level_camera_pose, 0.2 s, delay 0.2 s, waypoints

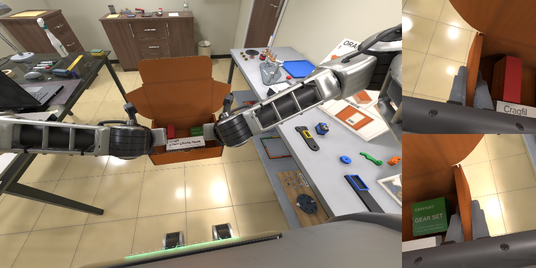R 53 384 323, -9 76 64, 99 0 14, 9. L -165 382 291, -9 76 64, 99 0 14, 9. Base. Head -8 52. Camera 492, 0 78 62, 100 0 0
R513596331491576564599500514009 L459595323491576564599500514009 B500500500 E500500

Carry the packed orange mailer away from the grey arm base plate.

R513596331491576564599500514000 L458596323491577564599500514000 B469500500
